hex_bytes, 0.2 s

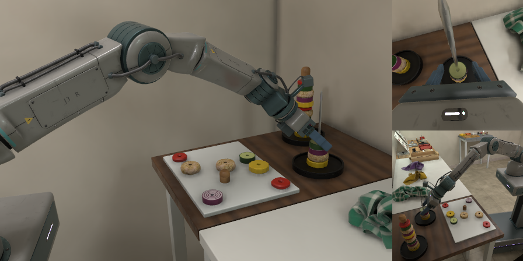R 294 412 938, 70 71 10, 14 -1 -99, 69. Camera 494, -2 36 93, 100 6 0

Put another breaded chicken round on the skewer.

7DF8007DA8008008005FC
